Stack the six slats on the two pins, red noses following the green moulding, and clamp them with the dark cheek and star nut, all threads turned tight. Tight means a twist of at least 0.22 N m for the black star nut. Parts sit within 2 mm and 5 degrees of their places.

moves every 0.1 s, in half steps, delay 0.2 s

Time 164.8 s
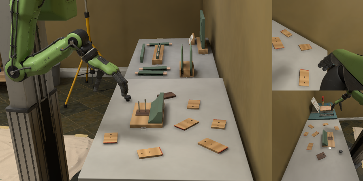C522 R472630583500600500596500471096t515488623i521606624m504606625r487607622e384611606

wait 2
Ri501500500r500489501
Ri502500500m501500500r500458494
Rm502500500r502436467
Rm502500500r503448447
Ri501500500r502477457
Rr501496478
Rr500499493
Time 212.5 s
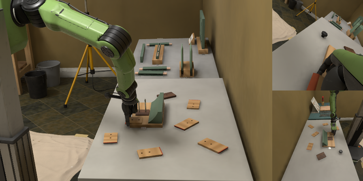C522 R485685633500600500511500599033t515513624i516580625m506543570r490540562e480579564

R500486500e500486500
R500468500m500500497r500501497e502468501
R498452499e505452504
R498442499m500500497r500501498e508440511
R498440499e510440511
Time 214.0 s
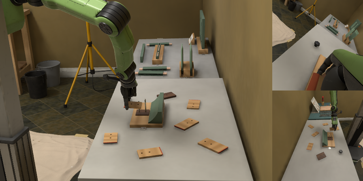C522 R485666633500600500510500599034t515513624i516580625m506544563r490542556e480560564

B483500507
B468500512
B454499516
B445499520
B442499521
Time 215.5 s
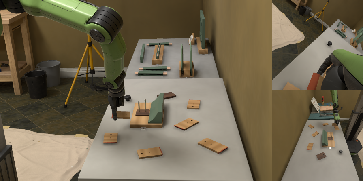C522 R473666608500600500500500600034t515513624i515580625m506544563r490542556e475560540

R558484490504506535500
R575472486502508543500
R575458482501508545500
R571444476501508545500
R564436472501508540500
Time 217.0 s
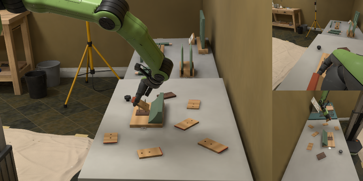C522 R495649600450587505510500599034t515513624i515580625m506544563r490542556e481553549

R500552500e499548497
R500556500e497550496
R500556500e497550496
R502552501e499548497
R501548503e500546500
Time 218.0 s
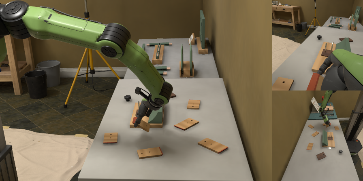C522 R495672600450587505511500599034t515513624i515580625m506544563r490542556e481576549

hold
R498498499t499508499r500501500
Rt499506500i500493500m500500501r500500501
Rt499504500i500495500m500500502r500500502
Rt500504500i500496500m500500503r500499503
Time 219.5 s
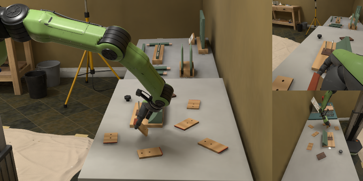C522 R495673600450587505510500599035t515512625i515580626m506544571r490541563e481577549

hold
hold
R503478499501500512500t500503500
R503456499502500523500
R504444500504500529500
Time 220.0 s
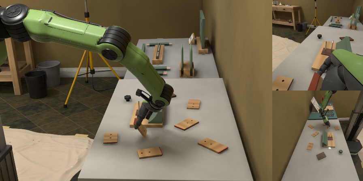C522 R495671600448585506511500599035t515512625i515580626m506544572r490541564e481577550

R503444499504500529500m500500499
R503448499503500526500
R501454498501500522500
R500466500501500516500
R500476500501500512500
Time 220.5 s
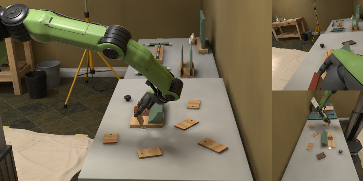C522 R496657600430571508511500599035t514512625i515580626m506544571r490541564e482576552

hold
R498496499
hold
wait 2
R500508500e500510500
R500524500e500524500
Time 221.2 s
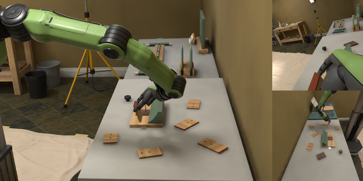C522 R495654600426567508510500599035t514512625i515580626m506544571r490541564e482576552

R500542500e500538500
R500552500e499548497
R502556501e499550497
R502554501e499548497
R500550500e500546500
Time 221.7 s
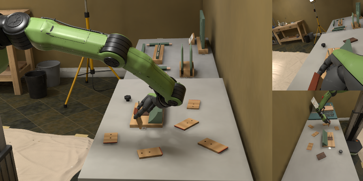C522 R495665600427567508511500599035t514512625i515580626m506544571r490541564e482586552

R500546500e500546500
R502536501e501544503
R502520501e501526503
hold
hold
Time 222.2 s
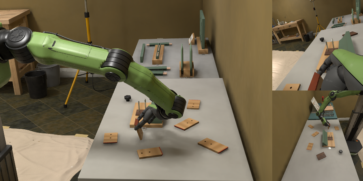C522 R496675600426567508511500599035t514512625i515580626m506544571r490541564e482597552

hold
hold
R500506500499500497500
R502510501500500496500
R506506501499500493500
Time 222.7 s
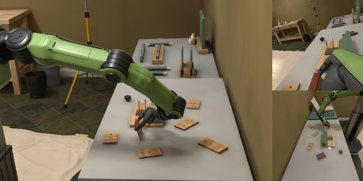C522 R496675600427567508511500599035t514512625i515580626m506544571r490541564e482597552

R512502499499500493500
R516498499499500493500
R517498497499500493500
R521500499500500491500
R521500499499500488500
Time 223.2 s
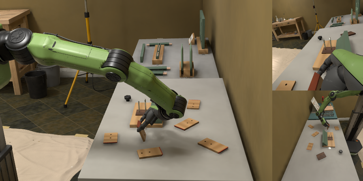C522 R499676600431572507511500599035t514512625i515580626m506544571r490541564e482596552

R523502498499500488500
R526504497498500486500
R528506498499500484500
R528510498498500481500
R526514497499500479500
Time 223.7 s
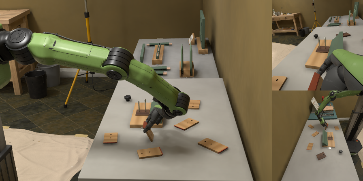C522 R506677599440580507511500599035t514512625i515580626m506544571r490541564e482595554

R526518497499500479500
R523522498497500479500
R521526499497500479500
R515528501499500479500
R511528501498500481500
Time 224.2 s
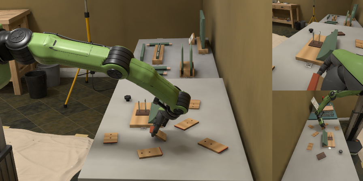C522 R512682598455589505511500599035t514512625i515580626m506544571r490541564e483594554

R507526499499500484500
R504520500500500487500
R502512501
R500504500
hold
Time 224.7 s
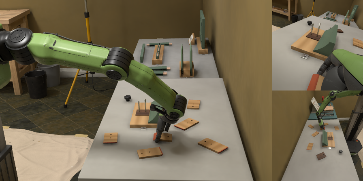C522 R515688598467594504511500599035t515512625i515580626m506544571r490541564e482595553

hold
R498498499
R498488499e500488500
R498472499e500474500
R498456499e500460500
R498444499e501452503
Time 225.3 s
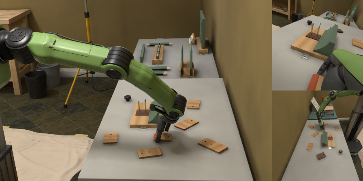C522 R515687598467594504511500599035t515512625i515580626m506544571r490541564e482592553

R497440501e502448505
R497444501e502450505
R498448499e501452503
R496450498e500454500
R496450498e500452500
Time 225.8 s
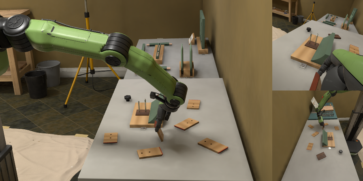C522 R515673598466594504510500600035t515512625i515580626m506544571r490541564e482580553

R496450500e501452503
R497452501e500454500
R498460499e499456497
R496474498e499468497
hold
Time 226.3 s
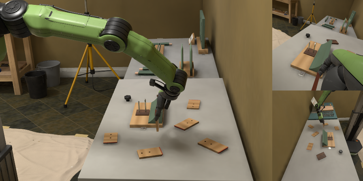C522 R515661598466594504510500599035t515512625i515580626m506544571r490541564e482567553

hold
hold
hold
hold
R499518502498500490500
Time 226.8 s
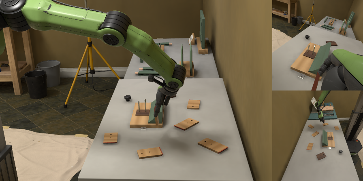C522 R515659598467594504511500599035t515512625i515580626m506544571r490541564e482566553

R499540502497500479500
R497552501498500472500
R496550500498500472500m500500501
R495544502498500472500
R495538502497500474500
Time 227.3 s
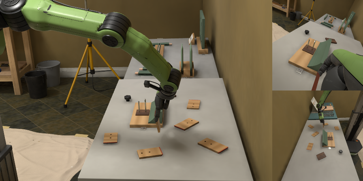C522 R515667598481598502511500599035t515512625i515580626m506544571r490541564e481568550

R497528501498500481500
R497518501499500488500
hold
R500504500499500497500
hold
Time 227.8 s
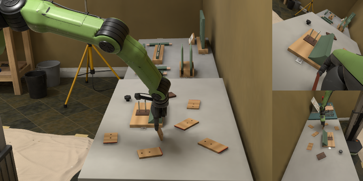C522 R514675598498600500511500599035t515512625i515580626m506544572r490541564e480570547

hold
hold
hold
hold
R499490502501498507500
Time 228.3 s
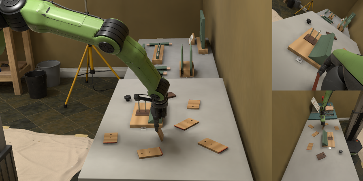C522 R514675598498600500511500599035t515512625i515580626m506544572r490541564e480570547

R497480501501498516500
R493474501502500523500m500500499
R486470502502500528500
R477468502503500530500r500500499
R472466502504500533500
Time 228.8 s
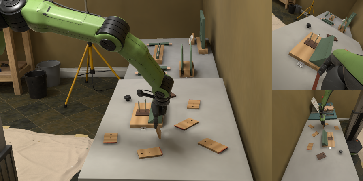C522 R512670599484599502510500599035t515512625i515580626m506544571r490541564e481568549

R468470503503500530500
R468476503502500528500
R472482502501500521500
R479488501502500514500
R488494501501500507500
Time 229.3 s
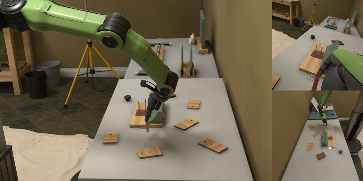C522 R504663600460591504510500599035t515512625i515580626m506544571r490541563e481567551

hold
hold
hold
R500504500
R500516500e500516500
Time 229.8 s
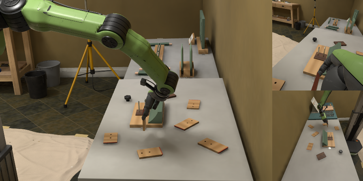C522 R503663600457590505510500599035t515512625i515580626m506544571r490541563e481567551

R500534500e500534500
R500548500e498546499
R502550501e500548500
R502544501e500546500
R500528500e500530500
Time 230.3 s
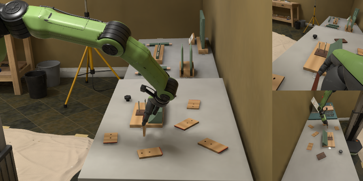C522 R503671600457590505510500599035t515512625i515580626m506544571r490541563e481576551

Re500512500
hold
hold
hold
hold
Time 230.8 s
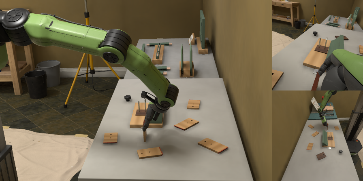C522 R503675600457590505510500599035t515512625i515580626m506544571r490541563e481580551

R502502501
R504504500500500496500
R509502500499500493500
R512502499499500493500
R512502497499500493500
R516506499500500491500
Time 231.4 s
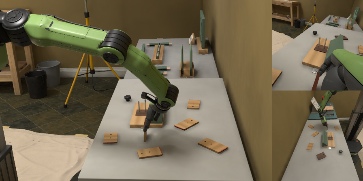C522 R504675600460591504510500599035t515512625i515580626m506544571r490541563e481579551

R519506498499500488500
R521508499498500486500
R523510498497500483500
R522514499498500481500
R521518499499500479500
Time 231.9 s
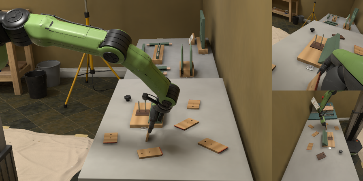C522 R509677599469595503510500599035t515512625i515580626m506544571r490541563e482580551

R519522498498500477500
R517524497498500475500
R513526500498500475500
R509526500498502475500
R506526501498502477500
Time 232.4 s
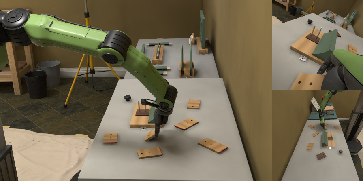C522 R515683598488599501510500599035t515512625i515580626m506544571r490541563e481581549

R503522499498500481500
R502516501498500486500
R502508501
hold
hold
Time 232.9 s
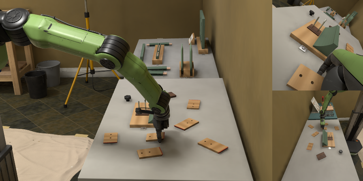C522 R517688598504600500511500599035t515512625i515579626m506544571r490541563e479584547

R500502500
hold
Rt500501500i500499500
Rt500499500i500501500
Rt500498500i500503500
Rt500496500i500504500
Ri500505500
Rt500497500i500505500
Rt500497500i500506500
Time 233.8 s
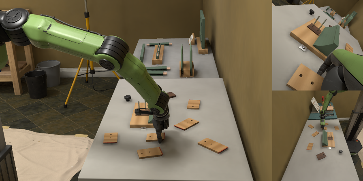C522 R517688598505600500511500599038t514509625i515580626m506544571r490541563e479584547

hold
Ri500505500
Rt500498500
Rt500498500
Rt501500500m500500503r500499503
Rt501501500i500498500m500500502r500500502
Rm500500501r500500501
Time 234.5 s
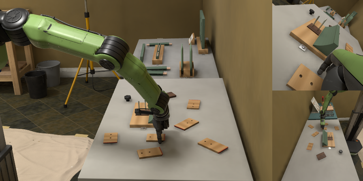C522 R517688598505600500511500599043t514506625i515586626m506544572r490541563e479584547

R498500499m500500499
R498490499r500500499e500490500
R498474499m500500499r500500499e500474500
R498458499t500502500i500499500m500500499r500500499e500458500
R498454499t500501500i500502500m500500502r500500502e500454500
R498460499e500462500
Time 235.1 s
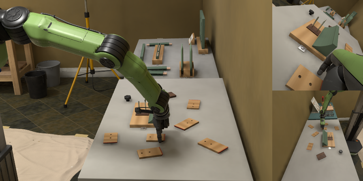C522 R517685598505600500511500599041t515507625i515584626m506544572r490541564e479579547

R498478499e500478500
hold
hold
hold
hold
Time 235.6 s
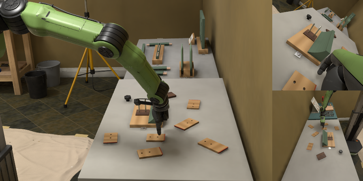C522 R517679598505600500511500599041t515508625i515586626m506544574r490540566e479574546

R499498502
Rt500497500i501504500m500500506
Rt500491501i504510501m499505525
Rt500488500i505517499m499529545
Rt500485499i506515499m498552543
Rt501492499i505509498m500550525
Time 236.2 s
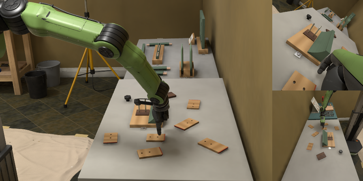C522 R517678598504600500511500599052t515502625i517593626m507545590r490541566e479574547

Rt500492498m502530506
Ri502501500m502514500
Ri501501500m501510500
Rm501508500
Rt500499500
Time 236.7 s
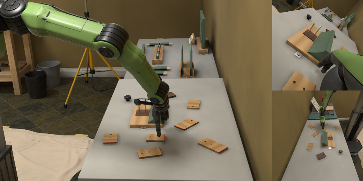C522 R517678598505600500511500599096t515489623i524606624m506600625r490541566e479574547

R500494500
R500482500e500482500
R500466500e500466500
R498458499e500458500
R498460499e500462500
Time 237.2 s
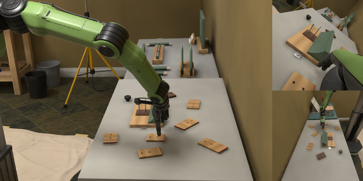C522 R517676598504600500511500599096t515488623i524606624m506606625r490541566e479571547

R498476499e498476499
hold
hold
hold
hold
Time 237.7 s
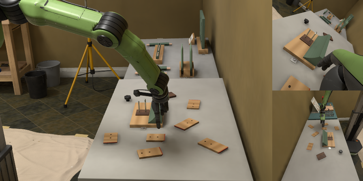C522 R517670598505600500511500599096t515488623i524606624m506606625r490541566e479565546

R497498501t500501500i500499500m500499500
R490498498500500504500t500509501i500491501m500491500
R484500497500502509500t500511501i500487501m500488500
R488500497501502507500t500515501m500488500
Rt500508500i500491499m500489500
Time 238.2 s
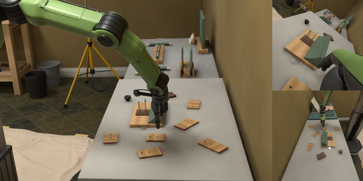C522 R515670598501600500511500599087t515495624i524596626m506599625r490541566e479565547

Rt500504500i500501500m500498500r500500499
Rt500504500i500499500m500498500r500499500
R499500502t500504500i500499500m500499500
R499508502t500503500i500498500m500496500r500500501e500510500
R500524500t500502500i500501500m500499500e500524500
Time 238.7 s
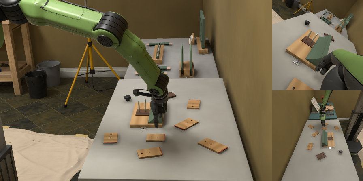C522 R515670598500600500512500599070t515506624i524590626m506591625r490540566e479565546

R500542500t500502500i500499500m500499500r500501499e499542497
R500554500t500499500i500497500m500499500r501500500e497552496
R502558501t500499500r501500500e496554494
R502554501r500500501e497552496
R501552503e499548497
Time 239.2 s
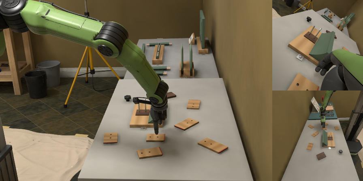C522 R515680598501600500512499599066t515507624i524588626m506588625r491540566e479575546

R501544503e503542504
R501528503e506528507
hold
R501504498
Ri500502500
